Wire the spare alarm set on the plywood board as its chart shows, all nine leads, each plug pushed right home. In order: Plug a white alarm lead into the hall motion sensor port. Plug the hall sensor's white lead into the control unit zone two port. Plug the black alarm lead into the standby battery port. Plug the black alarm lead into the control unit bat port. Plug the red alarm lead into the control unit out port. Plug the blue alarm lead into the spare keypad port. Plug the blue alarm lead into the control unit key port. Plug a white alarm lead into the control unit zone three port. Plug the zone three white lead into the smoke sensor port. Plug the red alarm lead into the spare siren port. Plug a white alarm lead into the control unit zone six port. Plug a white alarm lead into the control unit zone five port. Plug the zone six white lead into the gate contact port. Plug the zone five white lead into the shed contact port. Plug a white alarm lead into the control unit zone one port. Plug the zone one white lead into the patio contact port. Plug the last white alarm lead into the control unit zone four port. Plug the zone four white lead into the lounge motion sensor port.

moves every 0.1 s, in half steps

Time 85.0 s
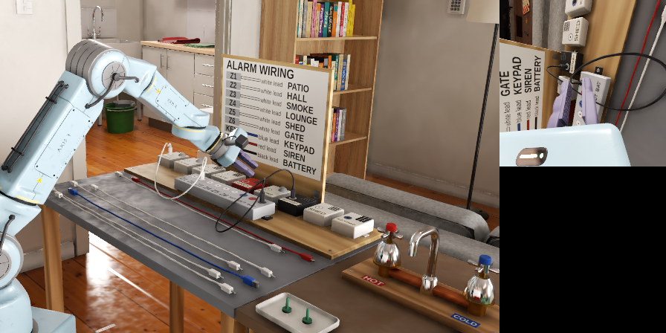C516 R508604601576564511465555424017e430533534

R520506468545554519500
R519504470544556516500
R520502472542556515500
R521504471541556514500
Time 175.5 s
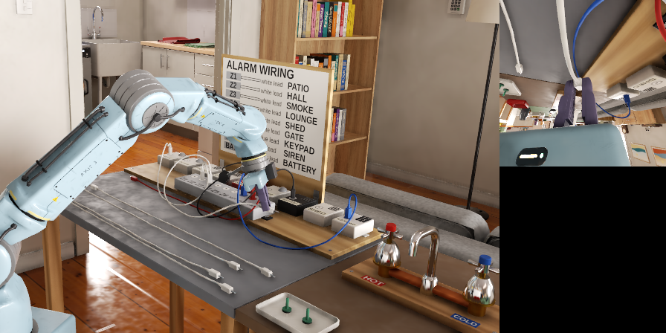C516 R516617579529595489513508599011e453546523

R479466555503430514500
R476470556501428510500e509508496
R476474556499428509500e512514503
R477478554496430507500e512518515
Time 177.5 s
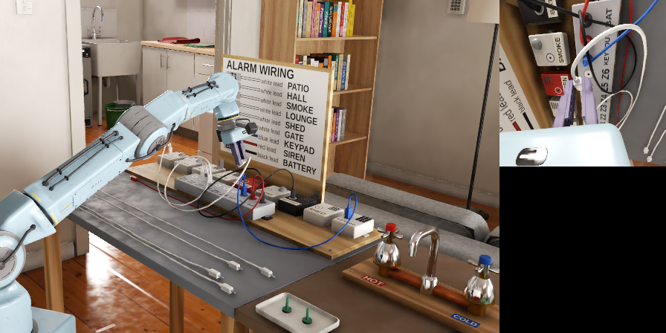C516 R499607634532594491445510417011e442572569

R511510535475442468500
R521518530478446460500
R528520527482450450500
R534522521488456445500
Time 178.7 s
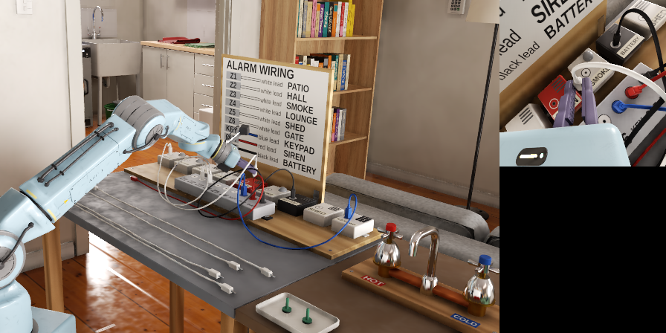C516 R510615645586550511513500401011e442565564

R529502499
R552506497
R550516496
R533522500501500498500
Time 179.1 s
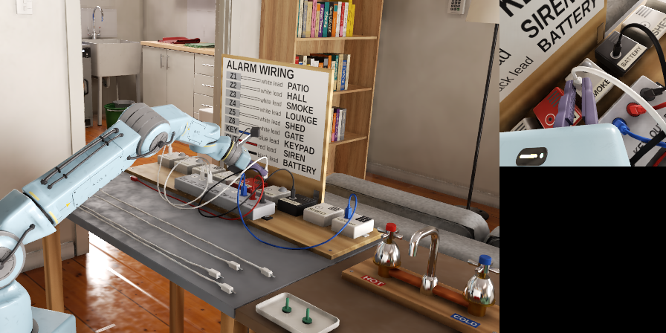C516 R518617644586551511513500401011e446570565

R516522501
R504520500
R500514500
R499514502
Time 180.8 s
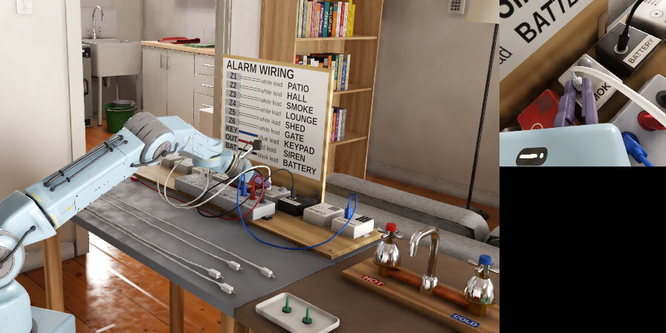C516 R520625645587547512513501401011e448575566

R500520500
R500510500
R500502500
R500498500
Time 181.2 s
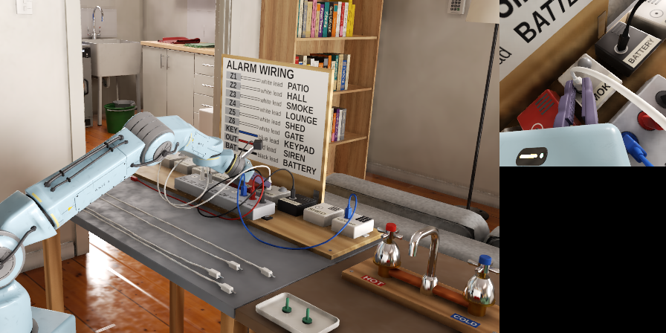C516 R520625645587549512513500401011e447575566

R500496500
hold
hold
R498496499500500500510
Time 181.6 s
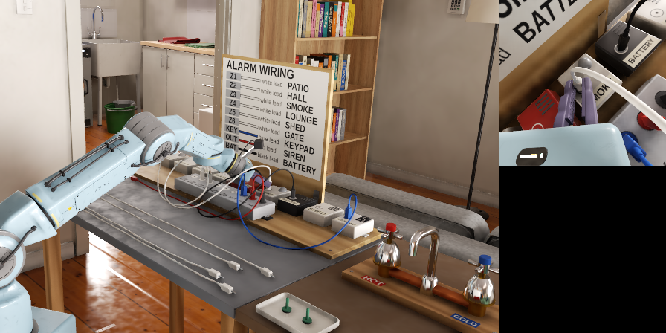C516 R520625645586550511513500401011e447575566

R498496499500500500506
hold
hold
R497502498
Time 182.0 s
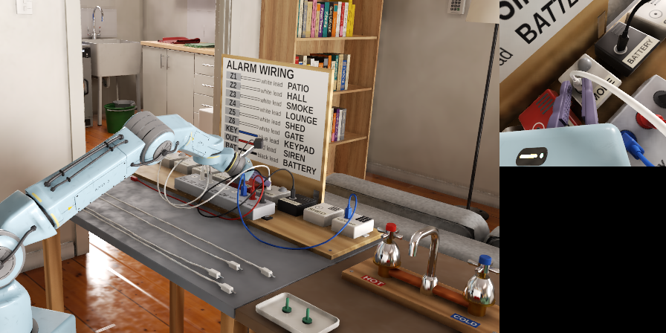C516 R520624644586550511513500401017e447574566

R492500495
R484492492
R474482493
R467468496
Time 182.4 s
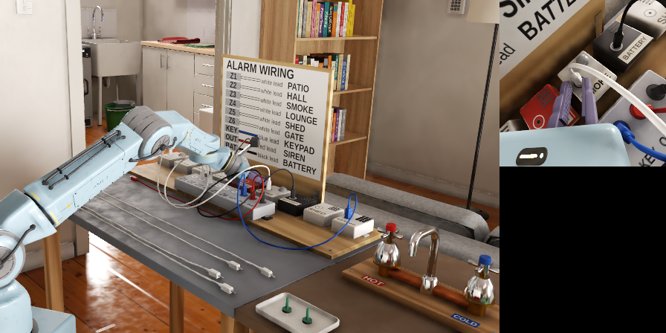C516 R516622643586550511513500401017e446570565

R464454496
R462440497
R459432498502500504500e479456482
R444436507509502513500e480462483
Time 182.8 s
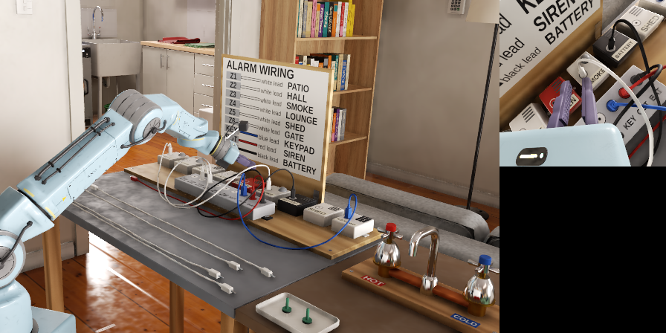C516 R508610643586550512513501401017e441560562

R422454522518506528500e479472492
R406474535525510539500e480484502
R403492540529512544500e487494509
R408504541528514546500e494504510
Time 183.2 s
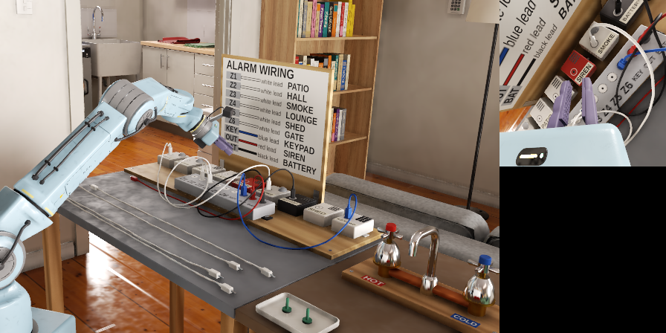C516 R489603649571568517504520402017e437556561

R409508542525516547500e494512517
R409508542524518548500e494516520
R409508542524518548500e494516520
R410508540521520549500e496522521
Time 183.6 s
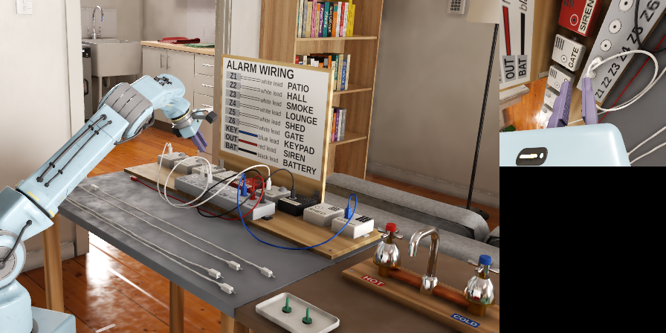C516 R469605658546586524481535408017e436559565

R413508540518520550500
R413508540515520550500
R411508538514522549500
R410510540513522551500
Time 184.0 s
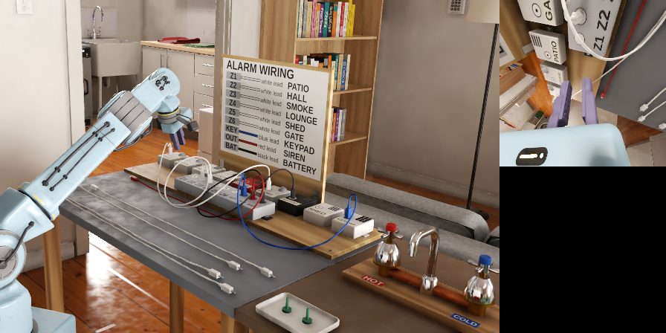C516 R450606667516594530453534418017e434564570

R409514542510520551500
R409524542508520550500
R407536542506522551500e501548529
R413548540504520545500e507554526
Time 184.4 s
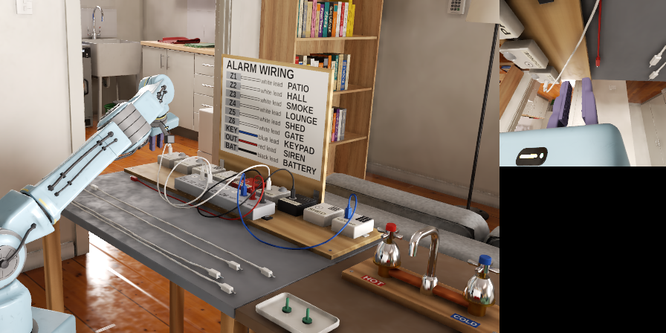C516 R429611676485592535431516430017e433573577

R425562535502514534500
R440562528501508524500
R458552521501506517500
R476532511501504510500
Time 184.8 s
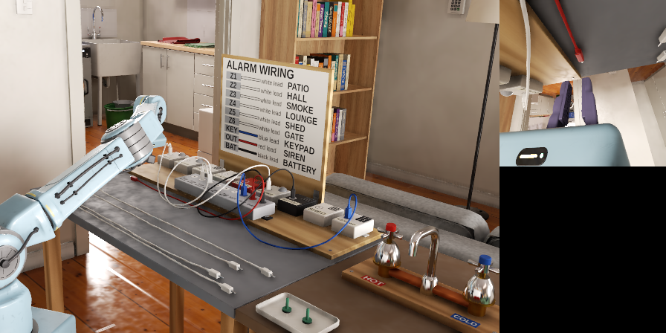C516 R416624682470587538423501436017e433583581

R491512504
hold
hold
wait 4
R501500498
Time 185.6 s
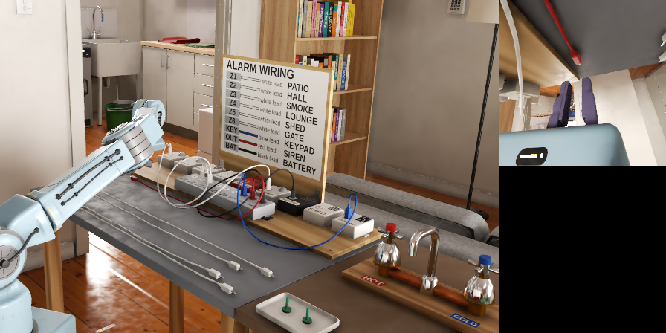C516 R415625683469587538423500436017e433584581

hold
hold
hold
R497514505500498500500
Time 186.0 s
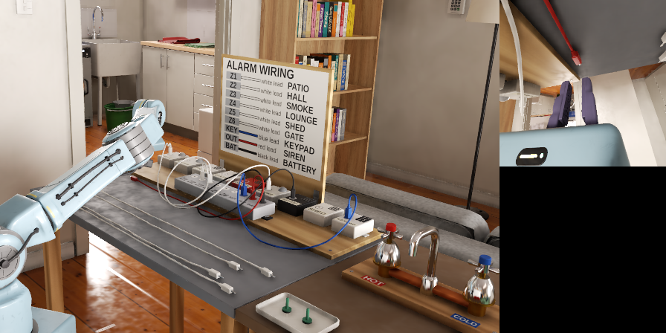C516 R415625682469587538423500436017e433583581

R495530508500496500500
R494544510500496500500
R492546509500496500500
R493542507
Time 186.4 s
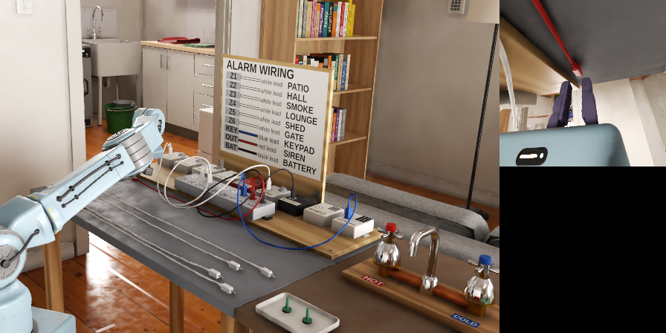C516 R413633684467587537425500434017e432589584

R498534503
R502524501
R502516501
R500506500
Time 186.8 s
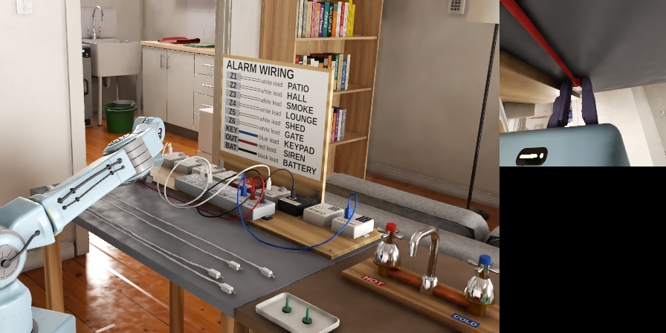C516 R413638685467587538425500434017e433591584

hold
hold
R500504500500500500483
R500502500
hold
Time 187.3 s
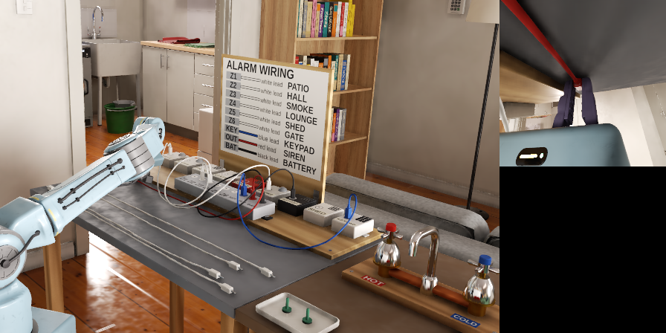C516 R413638685467587538425500434011e433591584

hold
hold
R500480500
R504458498499498497500
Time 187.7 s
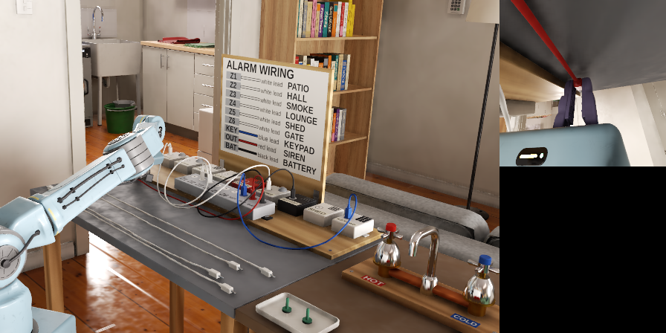C516 R413636685467587538425501434011e433590584

R514438490502494489500
R527432484505490482500e505458482
R542430475508484472500
R553436469509480463500
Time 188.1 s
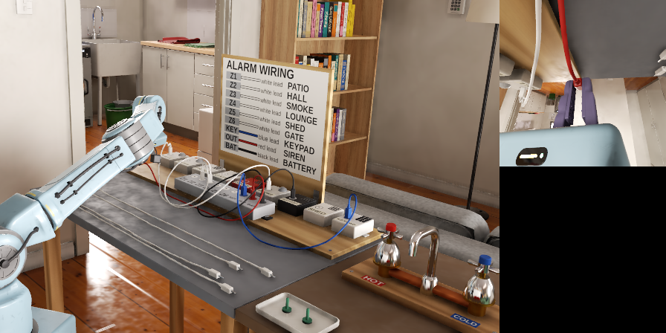C516 R421621681478589539433516427011e433581580

R562442462507476455500
R569452459507474452500
R575464457505474451500
R575474457502474449500
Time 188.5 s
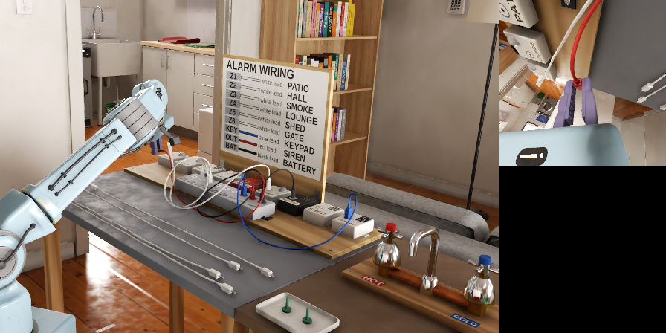C516 R436612672504591542459539418011e437567570

R573480459499474450500
R575484457499474450500e517460454
R576490456496474450500e517464454
R576492456493474448500e509466456
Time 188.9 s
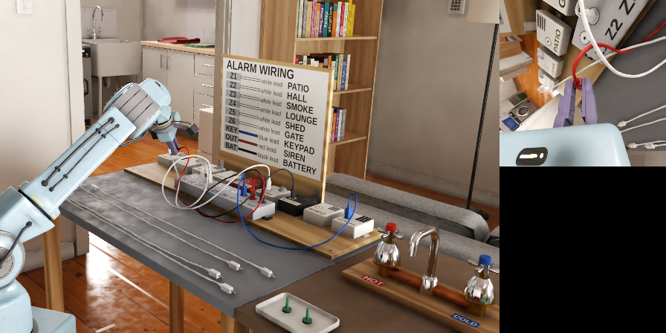C516 R452609662529585543494547412011e440558560

R575494457490476449500
R576496458489478450500
R577496461487478449500
R578498467486478448500
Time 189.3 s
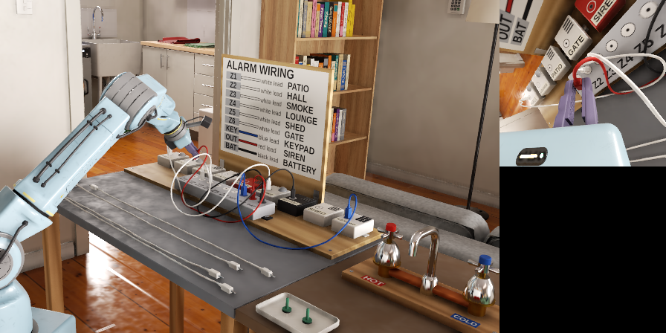C516 R469608653553573544527535410011e440551552

R582502472485482450500e501490487
R583508482483484452500e506504499
R583522508483486456500e508526524
R576532534484488461500e509548546
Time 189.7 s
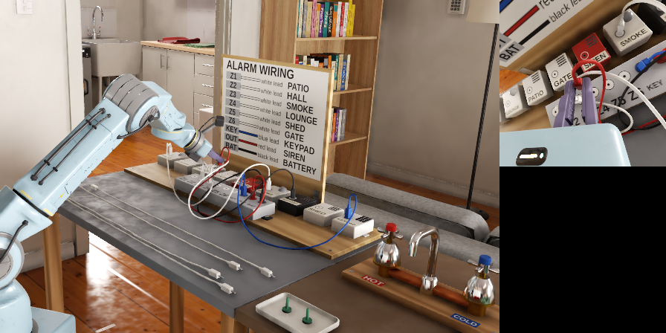C516 R487611652570557543546510412011e441552553

R561532539488492471500e508550548
R540522530492494479500e504540535
R520510517
R507506507499500497500
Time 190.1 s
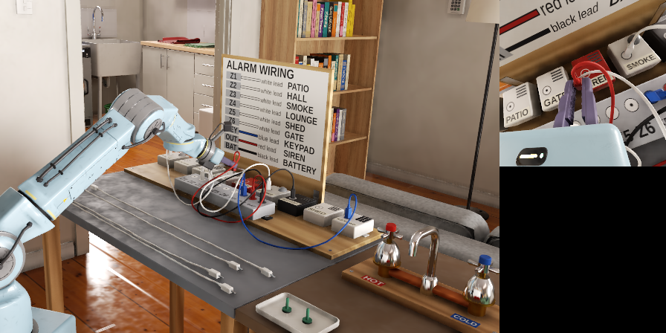C516 R495615658575550543550500413011e442561560

R500498500
hold
hold
hold
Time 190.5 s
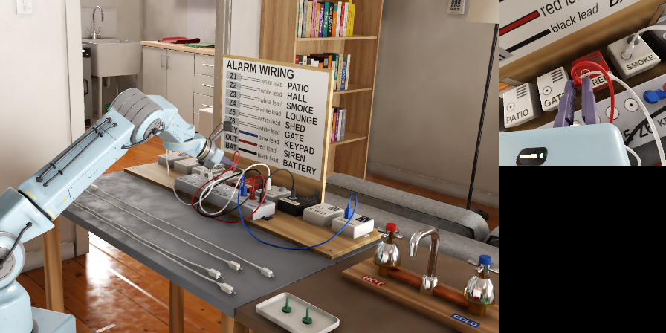C516 R495615658575550543549500413011e442561561

hold
R529504511
R551508521
R548522518
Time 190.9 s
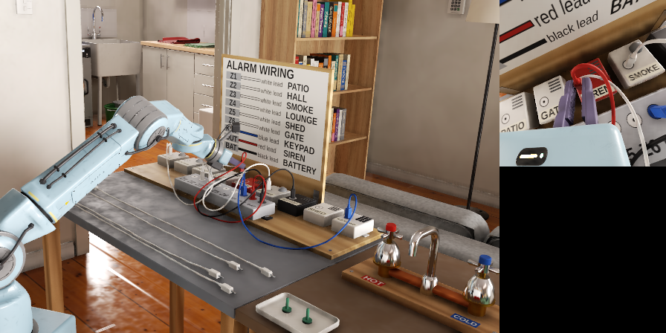C516 R502617661575550542549500413011e444565563

R526526512
R513526506
R504522500
R500516500
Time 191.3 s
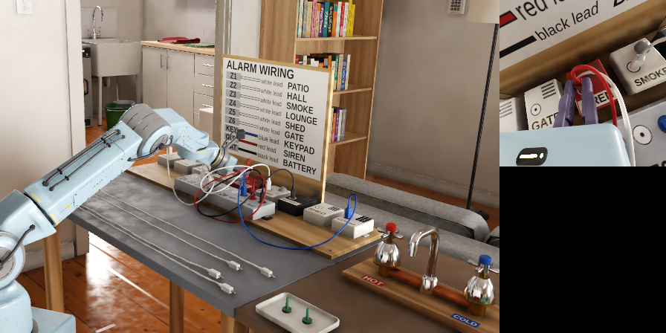C516 R504622662575550543549500413011e445570565

R500516500
R500516500
R502520501
R502518501
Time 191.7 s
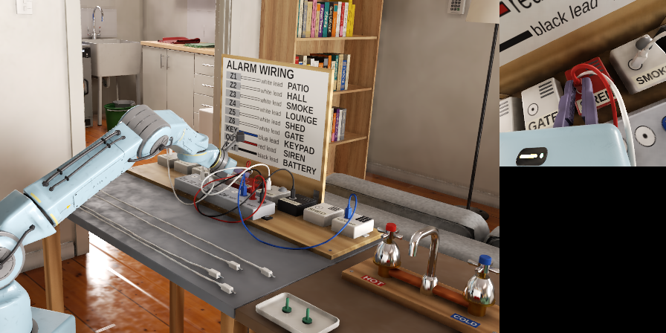C516 R504623661576549543549500413011e446571565

hold
hold
R501520503
R501526503e509514501
R502532501
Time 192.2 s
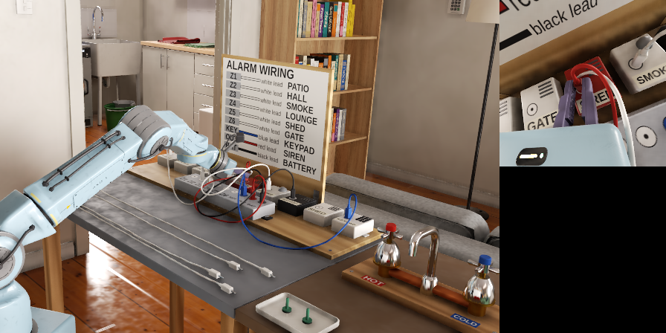C516 R504624661576549543549500413011e446571565

R502536501
R502532501
hold
R502522501
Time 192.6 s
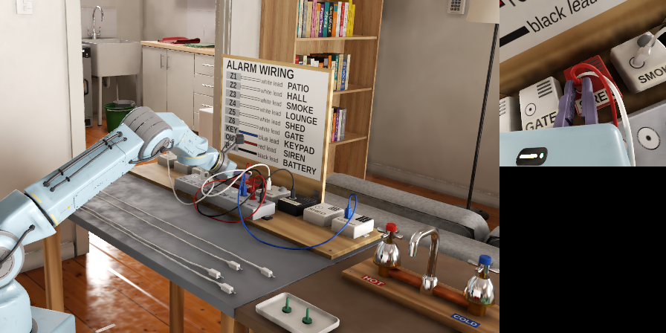C516 R504625661576548543549501413011e447572565

R502510501
R502504501
R500498500
hold
